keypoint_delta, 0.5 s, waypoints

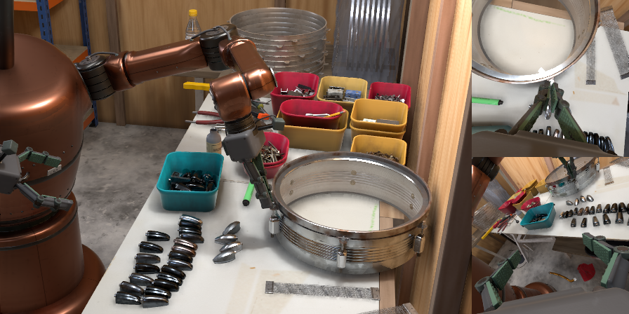R -391 792 1349, 77 48 42, 36 23 -91, 138. L 73 818 1328, 32 94 -11, -31 0 -95, 4. Camera 941, 0 47 88, 100 0 0

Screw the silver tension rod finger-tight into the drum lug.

R500500500500501499500501499 L504501507495499495498499484
